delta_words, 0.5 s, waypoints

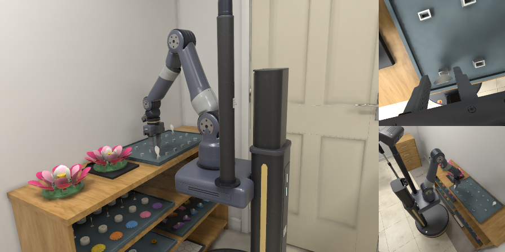R -186 394 1269, 1 100 -2, 53 1 85, 40. Base. Camera 468, -1 22 97, 100 4 0

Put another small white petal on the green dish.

R down 8 tipaway 0 close 6 B500500500
